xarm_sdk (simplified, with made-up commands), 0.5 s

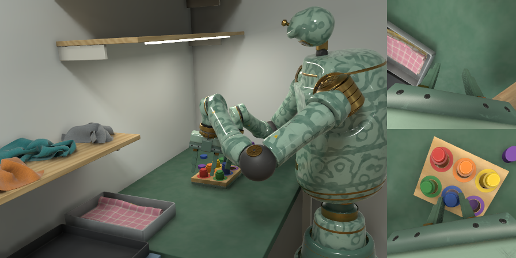R 410 -134 64, 26 8 -96, 28 -96 0, 33. L 470 164 151, 21 0 -98, -98 0 -21, 51. Base. Camera 331 1336 579, 13 -96 -24, -99 -12 -5
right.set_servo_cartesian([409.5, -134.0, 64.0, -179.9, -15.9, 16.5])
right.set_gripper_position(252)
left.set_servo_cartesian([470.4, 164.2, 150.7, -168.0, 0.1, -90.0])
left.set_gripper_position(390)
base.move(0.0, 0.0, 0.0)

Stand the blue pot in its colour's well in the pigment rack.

right.set_servo_cartesian([408.8, -133.9, 59.1, -179.9, -15.9, 16.6])
right.set_gripper_position(205)
left.set_servo_cartesian([470.4, 164.0, 150.7, -168.0, 0.1, -90.0])
base.move(0.0, -0.2, 0.0)
